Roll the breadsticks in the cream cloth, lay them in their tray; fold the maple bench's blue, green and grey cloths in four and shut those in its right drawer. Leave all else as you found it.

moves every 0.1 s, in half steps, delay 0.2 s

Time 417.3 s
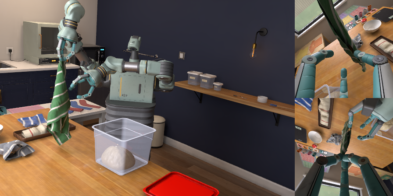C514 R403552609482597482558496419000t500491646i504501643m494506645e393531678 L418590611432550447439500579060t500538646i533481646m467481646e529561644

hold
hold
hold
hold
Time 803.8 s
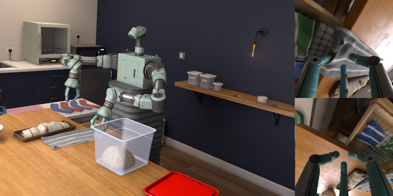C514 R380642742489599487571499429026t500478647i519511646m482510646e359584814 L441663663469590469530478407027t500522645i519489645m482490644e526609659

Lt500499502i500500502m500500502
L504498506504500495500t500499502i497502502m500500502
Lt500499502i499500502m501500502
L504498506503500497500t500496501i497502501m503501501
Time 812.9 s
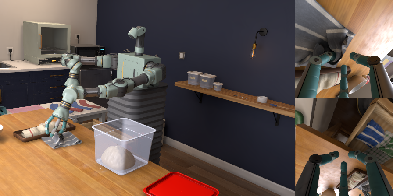C514 R380642742489599487571499429026t500478647i519511646m482510646e359584814 L387655621467588466527475407036t500526646i523487647m478487647e468598678

L500488494489500513500t500502500i502499500m498499500
L498488493489500513500
L498488495489500511500
L497480497492500510500
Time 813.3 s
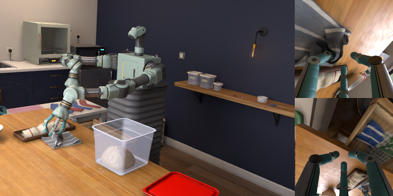C514 R380642742489599487571499429026t500478647i519511646m482510646e359584814 L386653620462584461529471409041t500529646i525486647m475486647e472599675

L496474499
L499468497496500505500
L499466497496500505500
L501466498
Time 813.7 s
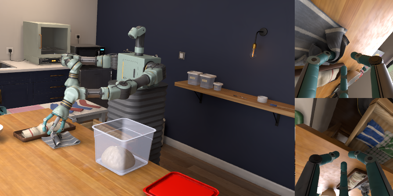C514 R380642742489599487571499429026t500478647i519511646m482510646e359584814 L384650619458581458530468410042t500529646i525485647m475486647e474599674

L501468498497500503500
L502476501
hold
hold
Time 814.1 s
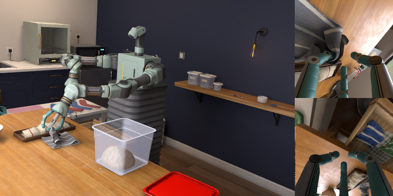C514 R380642742489599487571499429026t500478647i519511646m482510646e359584814 L384645618457579456530467411042t500529646i525485647m475486647e474598673

hold
hold
hold
L506496502
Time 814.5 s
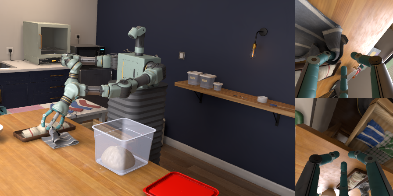C514 R380642742489599487571499429026t500478647i519511646m482510646e359584814 L384645618457579456530467411042t500529646i525485647m475486647e474597673

L507496503
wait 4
Li499500500m501501500
L507498505t500498500i497502499m503502499
L509500506t500494498i492504497m507504497
L510502506t500498500i498501500m501500500
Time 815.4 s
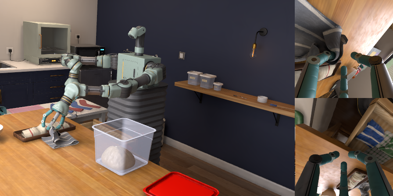C514 R380642742489599487571499429026t500478647i519511646m482510646e359584814 L384645618457579456530467411041t500529646i525485647m475486647e475598673

L510502506t500497499i496502499m504502499
L510502506t500500501i500500501m500500501
L508502507t500497501i498502501m502501501
L508502507t500497501i498501501m502501501
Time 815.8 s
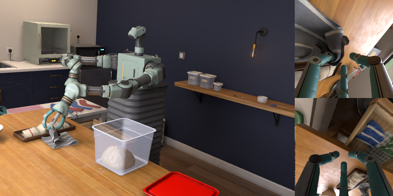C514 R380642742489599487571499429026t500478647i519511646m482510646e359584814 L385645618457579456530467411032t500525646i521488646m480488645e476598672

L508500507t500496500i497502500m503502500
L510500506t500495500i496502500m504502500
L508500507t500495500i496502500m504502500
L508502507t500495500i496502500m503502500
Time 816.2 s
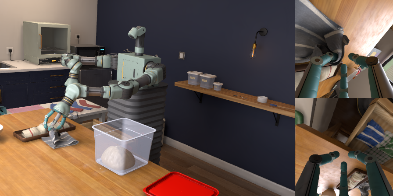C514 R380642742489599487571499429026t500478647i519511646m482510646e359584814 L386646619457579456530467411026t500521646i519489646m482490646e477599671

L509502506t500495500i496503500m504502500
L510502506t500495500i496503500m504502500
Lt500496500i496503500m504502500
L509500506t500499500i498501500m502501500
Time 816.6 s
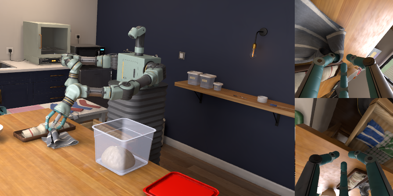C514 R380642742489599487571499429026t500478647i519511646m482510646e359584814 L386647620457579456530467411015t500514647i514492647m486492646e479600671

Lt500496498i494503497m505503497
Lt500499500i498501500m502501500
Lt500497499i496502498m503502499
Lt500494497i491505495m508505496
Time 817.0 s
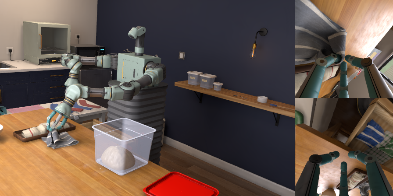C514 R380642742489599487571499429026t500478647i519511646m482510646e359584814 L387648620457579456530467411006t500510646i510495646m491494645e479600670

Lt500488494i485508491m514508491
Li486508491
hold
hold
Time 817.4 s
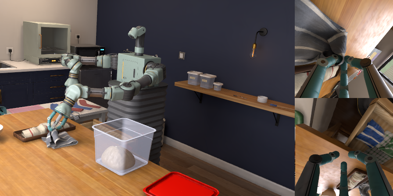C514 R380642742489599487571499429026t500478647i519511646m482510646e359584814 L387648620457579456530467411000t500508645i508496645m493497644e479600670

hold
hold
hold
hold
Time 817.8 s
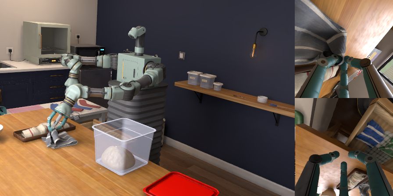C514 R380642742489599487571499429026t500478647i519511646m482510646e359584814 L387648620457579456530467411000t500507645i508495645m493497644e479600670

hold
hold
hold
Lt500492495i487507492m511506493
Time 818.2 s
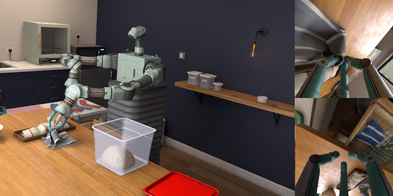C514 R380642742489599487571499429026t500478647i519511646m482510646e359584814 L387648620457579456530467411000t500508645i508496645m493497644e479600670

Lt500493496i488507493m510505494
Lt500496498i492505496m506503497
Lt500503500i500500499m499499500
Lt500508501i505497501m494496502
Lt500508501i506496501m493495502
Lt500509502i508495502m491494502
L504498501t500505501i505497501m495497501
Lt500505500i505497500m495497500
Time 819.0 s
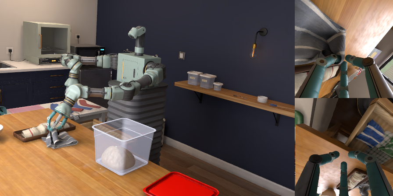C514 R380642742489599487571499429026t500478647i519511646m482510646e359584814 L387648620457579456530467411014t500516646i513493646m488493646e479600670

hold
L504498501502500501500t500505500i504497500m495497500
Li504498500
Lt500505500i505497500m495497500
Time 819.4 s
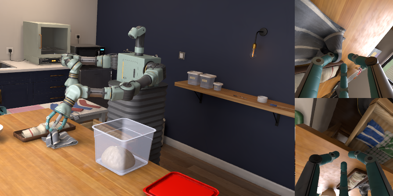C514 R380642742489599487571499429026t500478647i519511646m482510646e359584814 L387648620457579456530467411026t500521646i518490646m482490646e479601670

L503496503501500498500
Lt500505500i504497500m495497500
Lt500504500i503498500
Lt500505500i505498500m496497500
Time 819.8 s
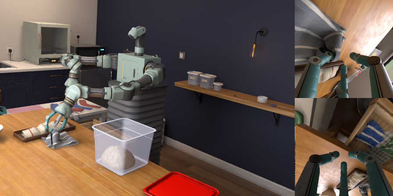C514 R380642742489599487571499429026t500478647i519511646m482510646e359584814 L387648620457579457530468410038t500527646i523487646m477487646e479600671

Lt500504500i504498500m497498500
Lt500505500i505497500m496498500
Lm496498500
L506498502t500505500i504497500m495498500
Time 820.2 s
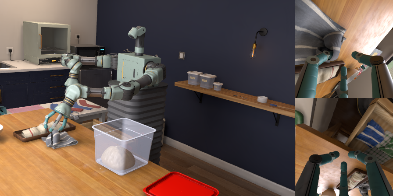C514 R380642742489599487571499429026t500478647i519511646m482510646e359584814 L387648620458580457530468410049t500532647i528484646m472484647e479600671

hold
Li502499500m498499500
hold
L504496501
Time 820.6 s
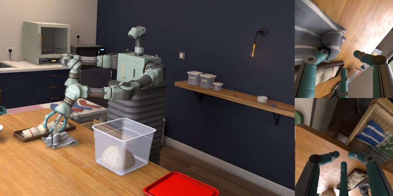C514 R380642742489599487571499429026t500478647i519511646m482510646e359584814 L387648620458580457530468410059t500538647i532481647m467482647e479600670

hold
L504496501
hold
L507498505
L513500511503500499500
L519504516
L524506520e517504490
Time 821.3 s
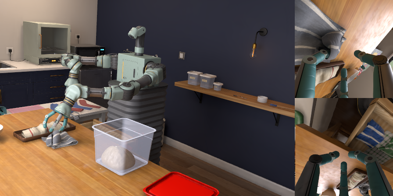C514 R380642742489599487571499429026t500478647i519511646m482510646e359584814 L387648621458580457530468410060t500538647i533481647m467481647e479600670

L525504523503500499500
L529500524503500497500
L528498528
L532496528
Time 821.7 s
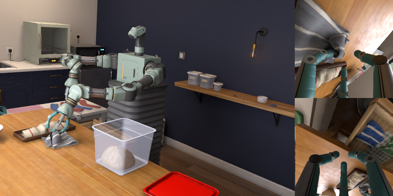C514 R380642742489599487571499429026t500478647i519511646m482510646e359584814 L391649624458581458530469410060t500538647i533481647m467481647e484601668

L525494525501500498500
L519494516
hold
hold
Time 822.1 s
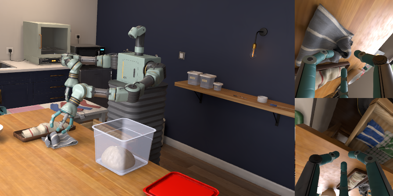C514 R380642742489599487571499429026t500478647i519511646m482510646e359584814 L394649628459582459530469410060t500538647i533481647m467481647e488602666

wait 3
L502496501
L501496498
hold
hold
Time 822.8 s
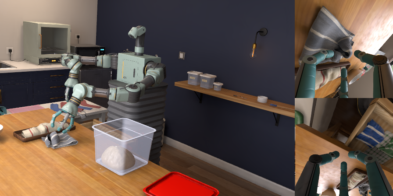C514 R380642742489599487571499429026t500478647i519511646m482510646e359584814 L395649628460582459529469410060t500538647i533481647m467481647e488602666

hold
hold
L510496508504500495500t500498499i497502499m503502499
L518494514508502490500t500494499i493504498m508504498
L528490522515504484500t500498500i498501500m502501500
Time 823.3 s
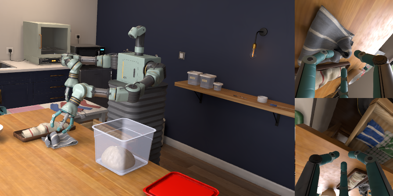C514 R380642742489599487571499429026t500478647i519511646m482510646e359584814 L395649628460582459529469409059t500538646i532481646m468482646e488601666

L535488525517504479500t500495499i494504499m506503499
L537488526520504478500t500500501i500500501m500500501
L533492524520504478500t500495499i495503499m506503499
L528496522519504480500t500501501i502499501m498499501
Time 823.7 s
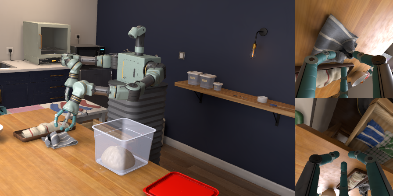C514 R380642742489599487571499429026t500478647i519511646m482510646e359584814 L399648631468589467525475407047t500533646i527485646m473485646e488599665

L525502518517502479500i501500501m499499501
L522508515516502481500t500501501i502498501m497498501
L518514514516502483500i500500501m499500500
L517518511515502484500t500499500m499500500
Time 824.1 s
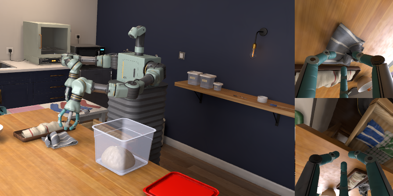C514 R380642742489599487571499429026t500478647i519511646m482510646e359584814 L403649635478595477521482404048t500533647i528484646m473484647e485596666

L515518510514502486500i499501500m501501500
L513516510511502487500t500499500m501500500
L512512509508500490500
L508508507
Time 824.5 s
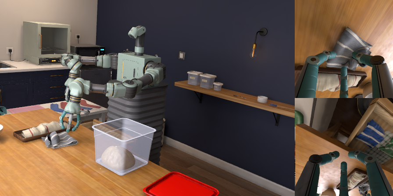C514 R380642742489599487571499429026t500478647i519511646m482510646e359584814 L406652636485598485519488402047t500532647i527485647m473485646e482596668

L507502505503500497500
hold
hold
hold
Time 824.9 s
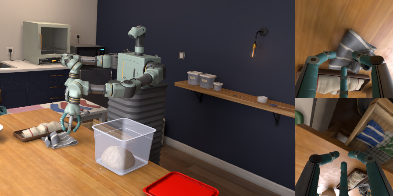C514 R380642742489599487571499429026t500478647i519511646m482510646e359584814 L406653637488599488518490402046t500532647i527485647m473484646e480596669

L502504501
L500512500
L496522499500502500500
L494528498502502501500
L494530498
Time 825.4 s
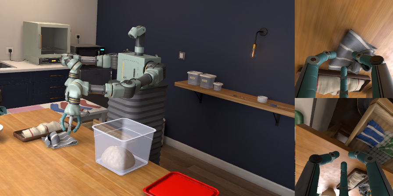C514 R380642742489599487571499429026t500478647i519511646m482510646e359584814 L406655637488599488518490402046t500532647i527485647m473484646e479597670

L494532498502502501500
L497528497503502499500
L498522499
L500512500
